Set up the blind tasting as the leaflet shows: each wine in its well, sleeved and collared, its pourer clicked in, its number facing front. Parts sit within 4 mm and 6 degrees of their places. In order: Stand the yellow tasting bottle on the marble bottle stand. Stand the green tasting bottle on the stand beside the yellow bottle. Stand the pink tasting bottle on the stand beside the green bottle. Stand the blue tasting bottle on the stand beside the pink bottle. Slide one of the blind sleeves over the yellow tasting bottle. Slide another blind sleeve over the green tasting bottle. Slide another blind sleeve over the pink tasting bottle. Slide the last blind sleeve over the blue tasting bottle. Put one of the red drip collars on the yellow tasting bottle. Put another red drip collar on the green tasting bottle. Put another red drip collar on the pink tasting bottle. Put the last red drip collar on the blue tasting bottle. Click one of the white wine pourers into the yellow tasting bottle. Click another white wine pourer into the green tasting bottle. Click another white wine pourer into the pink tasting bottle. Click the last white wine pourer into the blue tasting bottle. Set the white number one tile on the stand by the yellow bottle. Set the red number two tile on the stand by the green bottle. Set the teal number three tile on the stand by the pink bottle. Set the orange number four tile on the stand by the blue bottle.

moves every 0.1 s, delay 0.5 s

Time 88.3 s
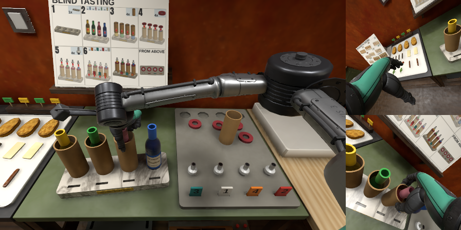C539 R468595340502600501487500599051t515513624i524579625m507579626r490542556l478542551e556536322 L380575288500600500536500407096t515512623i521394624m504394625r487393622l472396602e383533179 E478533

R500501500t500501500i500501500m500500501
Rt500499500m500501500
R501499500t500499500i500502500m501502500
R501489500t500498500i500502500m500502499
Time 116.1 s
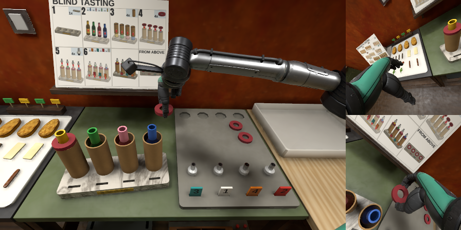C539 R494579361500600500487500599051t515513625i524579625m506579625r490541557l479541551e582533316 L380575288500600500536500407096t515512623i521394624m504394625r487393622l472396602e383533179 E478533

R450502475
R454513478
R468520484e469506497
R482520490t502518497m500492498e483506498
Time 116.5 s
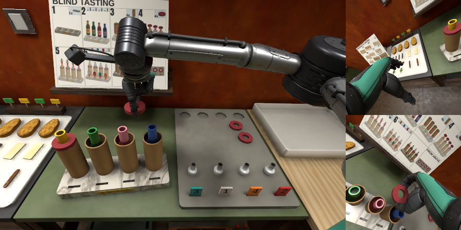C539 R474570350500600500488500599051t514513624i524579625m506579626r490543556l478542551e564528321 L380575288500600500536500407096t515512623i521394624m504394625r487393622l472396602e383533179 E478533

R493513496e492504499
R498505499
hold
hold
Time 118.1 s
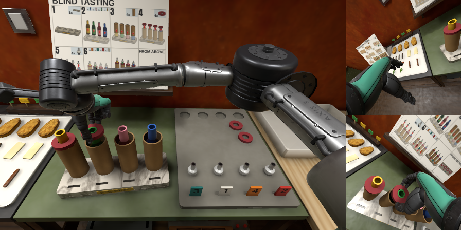C539 R449584337498600501487498599051t515513624i524579625m506579625r490543556l478542551e539533321 L380575288500600500536500407096t515512623i521394624m504394625r487393622l472396602e383533179 E478533

hold
Rt501514499i499492499m500495499
R501501500t500505500i500497500m500498500
Rt500499500i500501500m500501500
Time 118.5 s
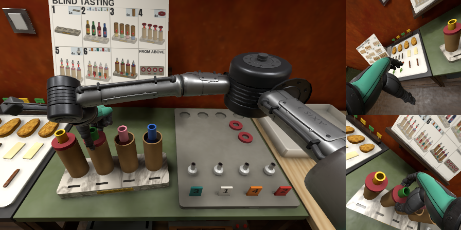C539 R448590337497600501488498599051t515512624i524579625m506578625r490543556l478542551e539536321 L380575288500600500536500407096t515512623i521394624m504394625r487393622l472396602e383533179 E478533

R500499500t500499500i500501500m500501500
R500490500t500498500i500502500m500502500e500492500
R501479500t500498500i500502500m500502500
R505475501t500495500i500506500m500506500r500499501l500499501
R512475504t500492500i500510500m500510500r500499502l501497503
R526474510500501500500m500509500r500498506l500499504
R539473515500503500500t500496500r500499504l500499503e537488502
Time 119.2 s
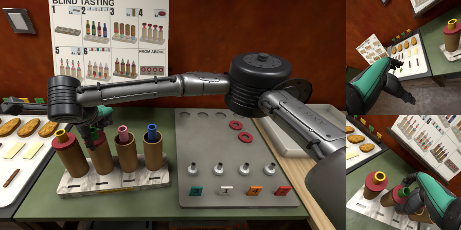C539 R449590337498600501488499599055t515510624i524581626m506580625r490543556l478542551e539536321 L380575288500600500536500407096t515512623i521394624m504394625r487393622l472396602e383533179 E478533

R548480519499505500500l500500506e543489500
R551489521499506500500r500498503l501499504
R552499523500507499500r500498503l501500504
R551505525500507499500r500499503
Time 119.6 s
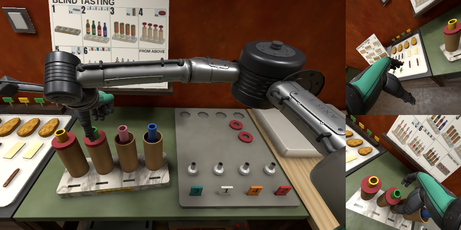C540 R452579339498600501488498599069t515504624i524589626m507588625r490542557l478540552e542531321 L380574288500600500536500407096t515512623i521394624m504394625r487393622l472396602e383533179 E478533

R550511526499508499500r500500502
R549514527499508499500e537506490
R548516528500508499500r500501501e533505489
R547517529500508500500r500501501e531507488
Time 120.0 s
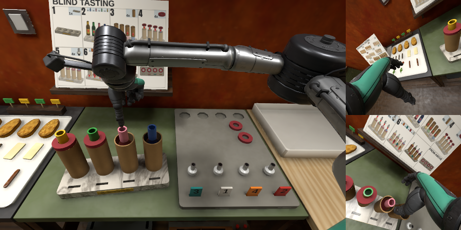C539 R472573347497600501495499600074t515502624i524591626m507591625r490540562l479539558e559528322 L380575288500600500536500407096t515512623i521394624m504394625r487393622l472396602e383533179 E478533

R547519529500508500500e527509488
R547521529500508499500e524508488
R546521527500508499500e521506488
R547521525500508500500
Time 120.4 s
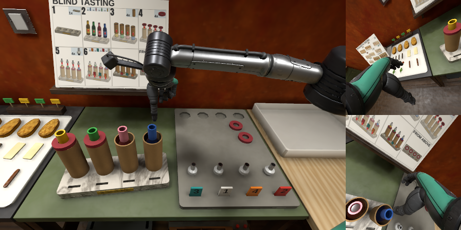C539 R494577358498600501506499600074t515502624i524591626m507591625r490539565l479539559e576531318 L380575288500600500536500407096t515512623i521394624m504394625r487393622l472396602e383533179 E478533

R548522523500508500500
R549522521500508499500
R550521520500507499500
R550521520500506500500
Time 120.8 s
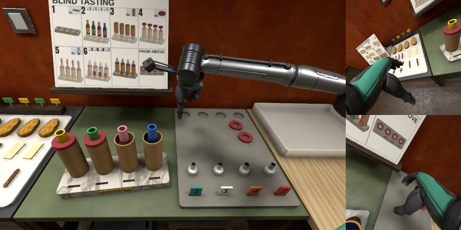C539 R514586371499600500518500598074t515502624i524591626m507591625r490540566l479539559e589535313 L380575288500600500536500407096t515512623i521394624m504394625r487393622l472396602e383533179 E478533

R550520520500505500500
R550520520501504500500
R550520520e510501491
R550522520501502500500
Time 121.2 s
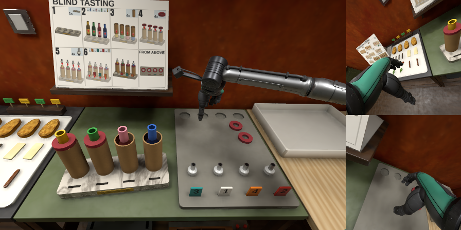C539 R534596381500600500529500596074t515502624i524591626m507591625r490540566l479539559e597538308 L380575288500600500536500407096t515512623i521394624m504394625r487393622l472396602e383533179 E478533

R547524520
R543527518
R530526513
R516523507
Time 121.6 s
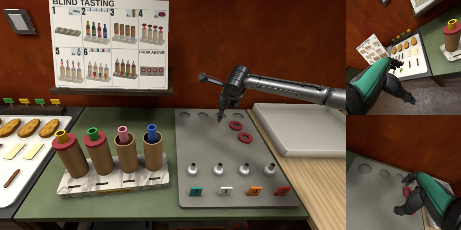C539 R556605389499600499536501593074t515502624i524591626m507591625r490540566l479539559e603541302 L380575288500600500536500407096t515512623i521394624m504394625r487393622l472396602e383533179 E478533

R506514503
R502506501
hold
hold
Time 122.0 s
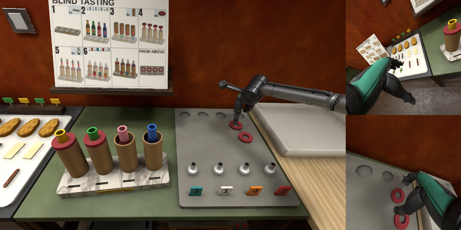C540 R575615397499600499537501593074t515502624i524591626m506591625r490540566l479539559e605542300 L380574288500600500536500407096t515512623i521394624m504394625r487393622l472396602e383533179 E478533

hold
R500507499
R499514499
R499517499
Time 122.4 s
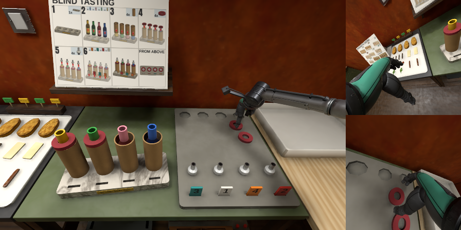C540 R578620399499600500537501593074t515502624i524591626m506591625r490540566l479539559e604544301 L380575288500600500536500407096t515512623i521394624m504394625r487393622l472396602e383533179 E478533

R499515500
R500510499
hold
hold
hold
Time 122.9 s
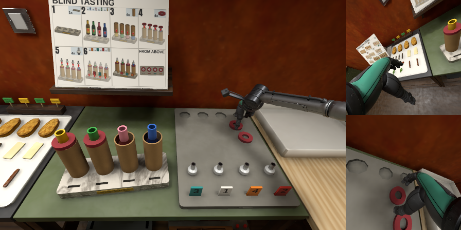C539 R578624398499600500537500593074t515502624i524591626m506591625r490540566l479539559e603545302 L380575288500600500536500407096t515512623i521394624m504394625r487393622l472396602e383533179 E478533

R501502500499500500500
hold
hold
hold
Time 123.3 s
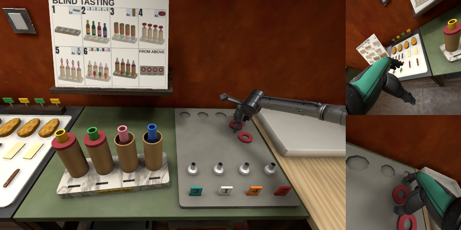C539 R577627398499600500537500593075t515502624i524591626m506592625r490540566l479539559e602546303 L380575288500600500536500407096t515512623i521394624m504394625r487393622l472396602e383533179 E478533

hold
R500500500t500506500i499496500m500495501
R500499500t500511500i499490500m500489500
Rt500512500i500489500m500488500
Rt500511500i500489500m500489500
Rt501504500i500499500m500499500
R500498499t501509499i499498499m500497499r500500498l500500498
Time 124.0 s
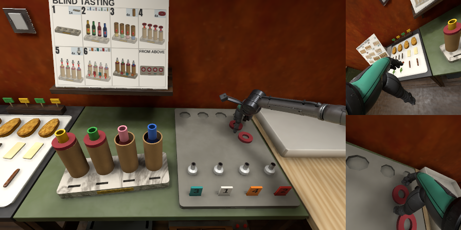C539 R578627398500600500537500593074t515502624i524591626m507591625r490540566l479539559e602546303 L380575288500600500536500407096t515512623i521394624m504394625r487393622l472396602e383533179 E478533

R497488498t501516498i499495499m500494498r500500497
R492476496t501516498i499493499m499492498l501500497
R481466490t500517497i500490499m499489498r500500497e507487495
R470463483r500500497l501501498
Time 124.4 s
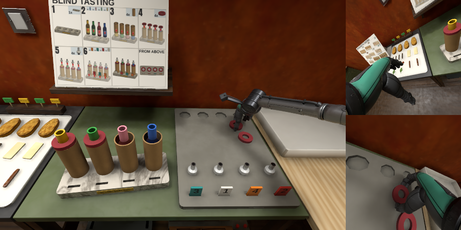C540 R577627398499600500537500593054t515512624i524581626m507581625r490540566l479539559e602546303 L380575288500600500536500407096t515512623i521394624m504394625r487393622l472396602e383533179 E478533

R462464479500499500500t500517498l500500498
R458467478499498500500r500500497l500500498
R456470478499497500500
R455472477499496500500r500501497l500501498
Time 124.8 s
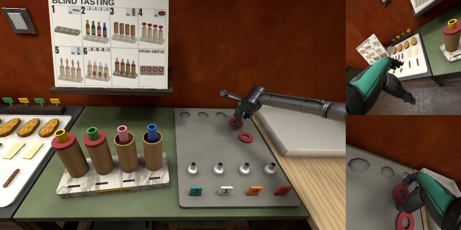C540 R576622397499600500537500593052t515514624i523581625m506581625r490540563l479539557e603545301 L380574288500600500536500407096t515512623i521394624m504394625r487393622l472396602e383533179 E478533

R455472476499495500500
R454473476499493500500e492492508
R453475476499492500500t501518497r499501499l500501498e491491509
R453476475499491500500
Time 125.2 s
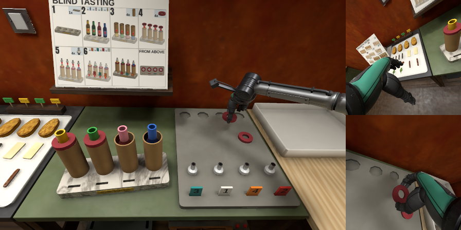C539 R561607389500600500536500593051t515514624i524580625m506580625r491540560l479540555e606541300 L380575288500600500536500407096t515512623i521394624m504394625r487393622l472396602e383533179 E478533

R453477475499490500500
R454476476500490500500m500491498r500501499
R454477475500491500500
R454476475499491500500e478488515
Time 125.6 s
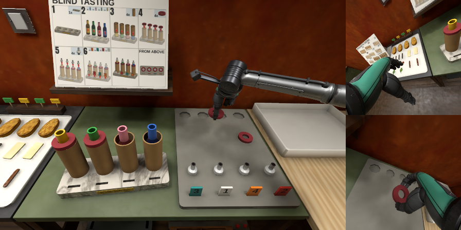C539 R543596379500600500529500596051t515514624i524580625m506580625r491541557l479541553e603538302 L380575288500600500536500407096t515512623i521394624m504394625r487393622l472396602e383533179 E478533

R454476476499491500500
R454475476500491500500
R454477475500491501500
R454478475499491501500
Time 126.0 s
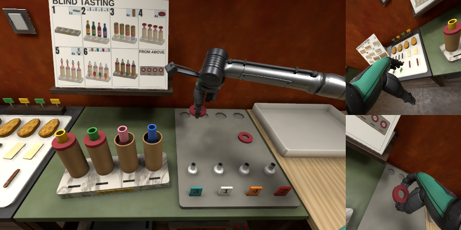C539 R523586369500600500515500599051t515514624i524580625m506580625r490542557l478541551e598536307 L380575288500600500536500407096t515512623i521394624m504394625r487393622l472396602e383533179 E478533

R453484475499492500500e464489513
R451491474500494500500e460490512
R452503475500495500500e457494510
R455513476
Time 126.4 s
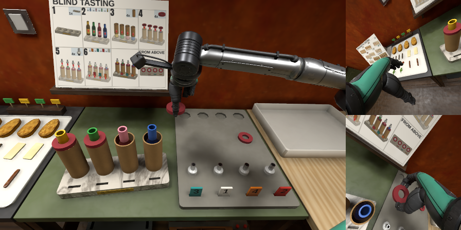C539 R503576359500600500502500600051t515514624i524580625m506580625r490542556l478542551e587532314 L380575288500600500536500407096t515512623i521394624m504394625r487393622l472396602e383533179 E478533

R468519483500498501500
R482519490500499501500
R493513496
hold
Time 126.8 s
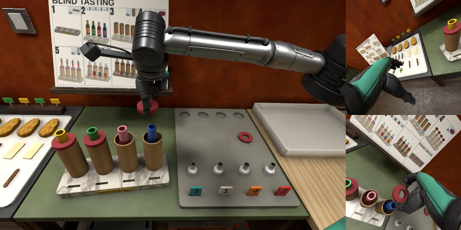C540 R483568347500600500491500600051t515514624i524580625m506580625r490542556l478542551e571527319 L380575288500600500536500407096t515512623i521394624m504394625r487393622l472396602e383533179 E478533

R500501500
hold
hold
hold
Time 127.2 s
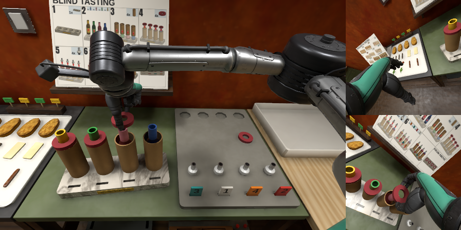C539 R469575340500600500488500599051t515514624i524580625m506580625r490542556l478542551e559529322 L380575288500600500536500407096t515512623i521394624m504394625r487393622l472396602e383533179 E478533

hold
R501505500500500499500
R501511499501500498500
R500512499
R500511500
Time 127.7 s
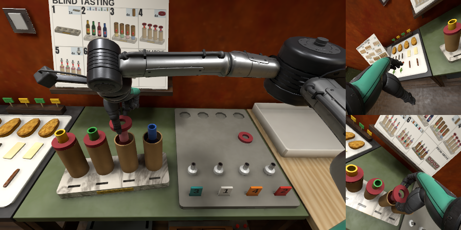C539 R468577340500600499487500599051t515514624i524580625m506580625r490542556l478542551e558530322 L380575288500600500536500407096t515512623i521394624m504394625r487393622l472396602e383533179 E478533

R500514500
R500519500
R500520500
R500518500e499505500
R500511499
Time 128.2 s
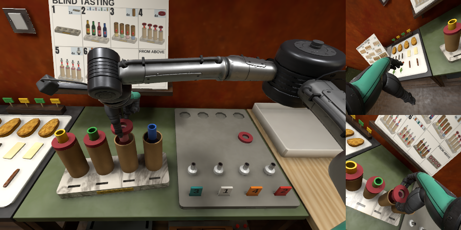C539 R468580339501600500488500599051t515514624i524580625m506580625r490542556l478542551e557531322 L380575288500600500536500407096t515512623i521394624m504394625r487393622l472396602e383533179 E478533

Ri498492499m501491498r500501500
hold
hold
R500501500t501514499i499494500m500493499
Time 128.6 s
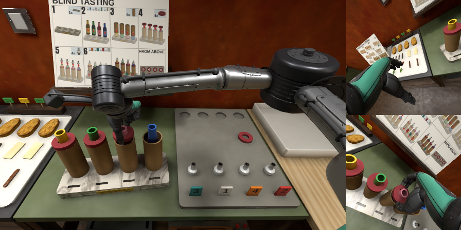C539 R468588340501600500487500599051t515514624i524580625m506580625r490542556l478542551e557534322 L380575288500600500536500407096t515512623i521394624m504394625r487393622l472396602e383533179 E478533

Rt500505500i500498500m500498500
R501500500t500499500i500501500m500501500
R501499500t500499500i500501500m500501500
R500490500t500498500i500502500m500502500
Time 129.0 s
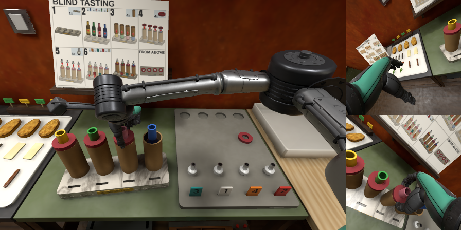C539 R468590340501600501487500599051t515514624i523580625m507580625r490543556l478542551e557535322 L380575288500600500536500407096t515512623i521394624m504394625r487393622l472396602e383533179 E478533

R501481500t500498500i500502500m500502500
R504477501t500494500i500506500m500506500r500499501l500499501
R510479503t500491500i500509500m500509500r500500503l501498503
R522478507m500507500r500499504l500498505
R535478512r500499503e535490494
R545485515r500497504e544492490
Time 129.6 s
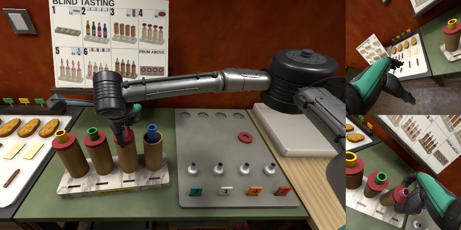C539 R468588340501600500487500599056t514511624i524582625m507582625r490543556l478542551e557534322 L380575288500600500536500407096t515512623i521394624m504394625r487393622l472396602e383533179 E478533

R550494516r500498504l501500502
R551504517l501500502
R550512517r500500502
R549517516r500500502l500500502
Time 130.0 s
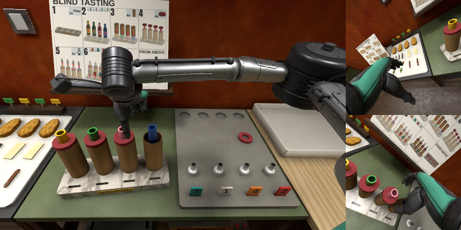C539 R475578342501600500487500599073t514503624i524591625m507591625r490542560l478539555e562531322 L380575288500600500536500407096t515512623i521394624m504394625r487393622l472396602e383533179 E478533

R548519516
R548519516
R548518516500500501500l500500501
R549518517
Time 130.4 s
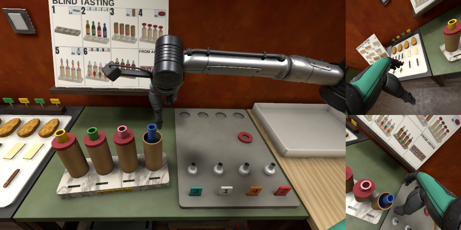C539 R496577349501600500487500599074t514502624i524591625m507591625r490540564l479539557e582531316 L380575288500600500536500407096t515512623i521394624m504394625r487393622l472396602e383533179 E478533

R549517517
R549516517
R549516517
R549516517
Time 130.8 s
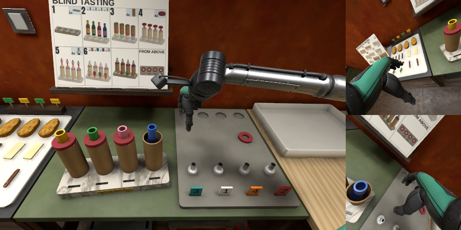C539 R516585356501600500487500599074t514502624i524591625m507591625r490540565l479539559e599535305 L380575288500600500536500407096t515512623i521394624m504394625r487393622l472396602e383533179 E478533

R549517517
R548519517
R547521517501501500500
R546524516
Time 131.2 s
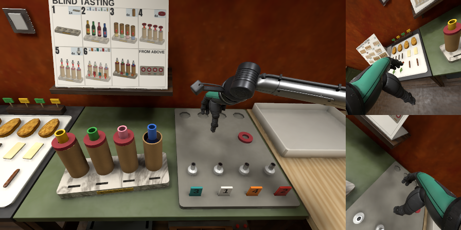C539 R537592363500600499487501599074t514502624i524591625m507591625r490540565l478539560e611538293 L380575288500600500536500407096t515512623i521394624m504394625r487393622l472396602e383533179 E478533

R544527515
R542529515
R538530514
R527527510
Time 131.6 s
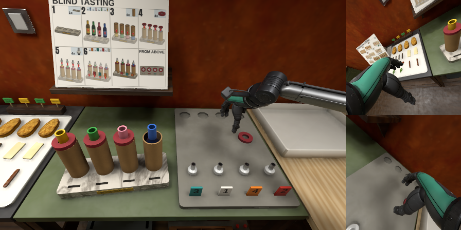C539 R558600371500600499487501599074t514502624i524591625m507591625r490540565l478539560e617538284 L380575288500600500536500407096t515512623i521394624m504394625r487393622l472396602e383533179 E478533

R516521506
R507512502
R502505501
hold
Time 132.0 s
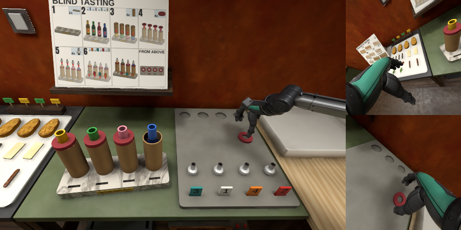C539 R576613377500600499488501599074t514502624i524591625m507591625r490540565l478539560e619539281 L380575288500600500536500407096t515512623i521394624m504394625r487393622l472396602e383533179 E478533

hold
hold
R500508500
R500516500
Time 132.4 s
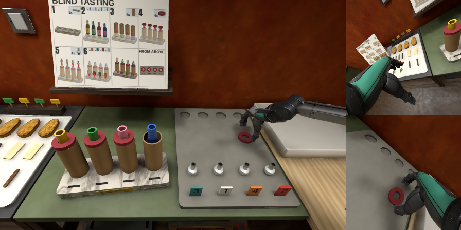C539 R582620379500600499488501599074t514502624i524591625m507591625r490540565l478539560e618540283 L380575288500600500536500407096t515512623i521394624m504394625r487393622l472396602e383533179 E478533

R500520499
R500517500
R500510500
hold
R500503499t501501500
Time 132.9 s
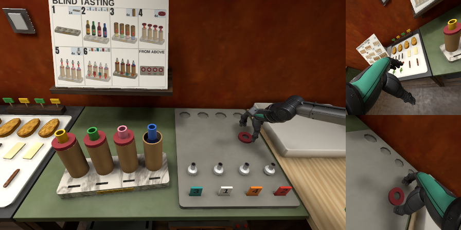C539 R582622380500600500488500599074t514502624i524591625m507591625r490540565l478539560e617540283 L380575288500600500536500407096t515512623i521394624m504394625r487393622l472396602e383533179 E478533

Rm500501501
Rt501503500i500496500m500497501
R500501499t501509500i500491500m500491501
R500500499t500513500i500487500m500488500
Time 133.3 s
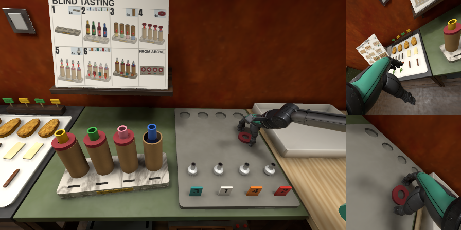C539 R582628380500600500488500599074t514502624i524591625m507590625r490540565l478539560e616542285 L380575288500600500536500407096t515512623i521394624m504394625r487393622l472396602e383533179 E478533

Rt500512500i500489500m500488500
Rt500504500i500495500m500495500
Rt500499500i500499500m499500500
R500499500t500506500i499497500m500498500r500501500l501500499
R498489499t501514499i499494500m500494499r500500498l501500497
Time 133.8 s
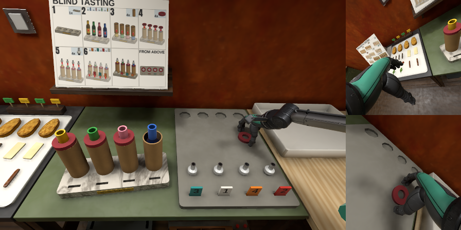C539 R582628380500600500488500599068t515505624i524587625m506589625r490540565l478539560e616542285 L380575288500600500536500407096t515512623i521394624m504394625r487393622l472396602e383533179 E478533

R495478498t501519498i499492499m500492498r500500497
R484467494t501517498
R473462489t501518497i499489498m500491498r500500497l500500497
R466462486r500500497
R461465485t501518498
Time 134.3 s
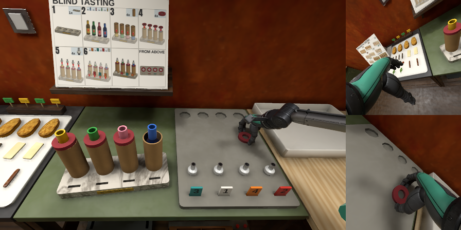C539 R582628379500600500488500599055t515510624i524580625m506580625r490540565l479539559e616542285 L380575288500600500536500407096t515512623i521394624m504394625r487393622l472396602e383533179 E478533

R459467485i499490499r500500497l501501498
R459469484
R458469483r499501498l500501498
R458470483
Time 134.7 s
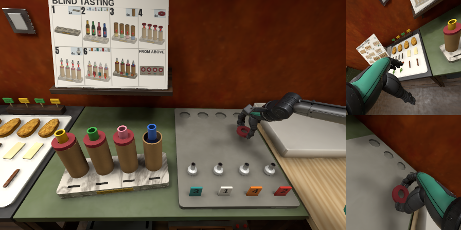C539 R576615377500600500488500599051t515513624i524579625m506579625r491540562l479539556e618539282 L380575288500600500536500407096t515512623i521394624m504394625r487393622l472396602e383533179 E478533

R457471483499499501500
R457472484r500501499l500501499
R457473483499500500500
R456473483e482496526
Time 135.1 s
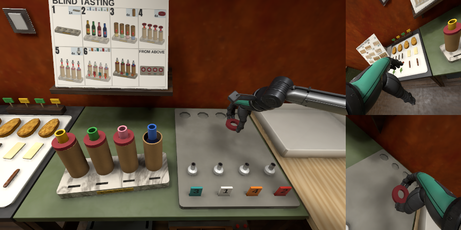C539 R559601370500600500488500599051t515512624i524579625m506579625r491540559l479540553e618538282 L380575288500600500536500407096t515512623i521394624m504394625r487393622l472396602e383533179 E478533

R456474483r500501499l500501499e478493528
R456474483
R455476482
R455476483r500501499
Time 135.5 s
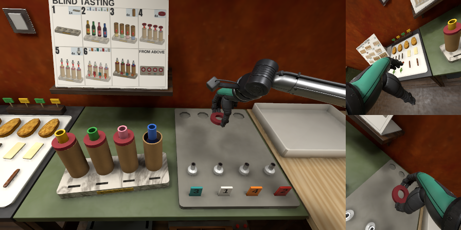C539 R541588363499600500488500599051t515512624i524579625m506579625r490541558l479541552e615538288 L380575288500600500536500407096t515512623i521394624m504394625r487393622l472396602e383533179 E478533

R454481482
R452488481
R452501481499499500500e459495524
R456512483e462498519
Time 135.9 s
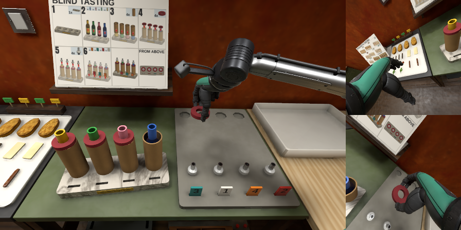C540 R522577356500600500488500599051t515512624i524579625m506579625r490542557l478542551e606536300 L380575288500600500536500407096t515512623i521394624m504394625r487393622l472396602e383533179 E478533

R470517488
R484518493
R494512497
R498505499
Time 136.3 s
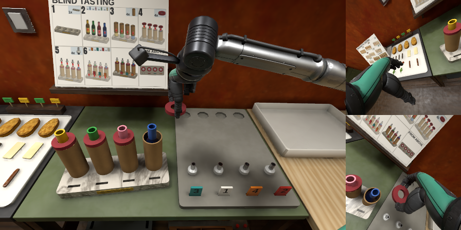C540 R502569348500600500488500599051t515512624i524579625m506579625r490542556l478542551e590534312 L380574288500600500536500407096t515512623i521394624m504394625r487393622l472396602e383533179 E478533

hold
hold
R500500500
hold
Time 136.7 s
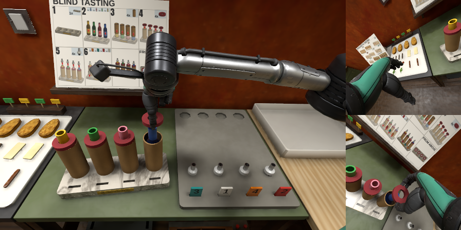C539 R489575343500600499487501599051t515512624i524579625m506579625r490542556l478542551e579535318 L380575288500600500536500407096t515512623i521394624m504394625r487393622l472396602e383533179 E478533

hold
hold
R502505500
R503511500501500501500
R502512501
